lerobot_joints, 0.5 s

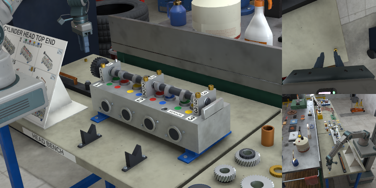R joints -25 61 3 70 -4 49 41, 629 285 72, -1 -1 -100, 21 98 -1, 32. Torso joints 600. Base. Camera -470 -1262 712, 61 67 -43, 71 -70 -9
{"j1.pos": -25.1, "j2.pos": 61.4, "j3.pos": 2.8, "j4.pos": 70.3, "j5.pos": -3.6, "j6.pos": 49.0, "j7.pos": 40.9, "grip.pos": 29, "t1.pos": 600.5, "forward.pos": 0.0, "left.pos": 0.0, "turn_left.pos": 0.0}

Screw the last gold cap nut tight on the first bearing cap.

{"j1.pos": -25.5, "j2.pos": 68.1, "j3.pos": 5.2, "j4.pos": 61.1, "j5.pos": -6.6, "j6.pos": 51.4, "j7.pos": 31.7, "grip.pos": 29, "t1.pos": 600.5, "forward.pos": 0.0, "left.pos": 0.0, "turn_left.pos": 0.0}
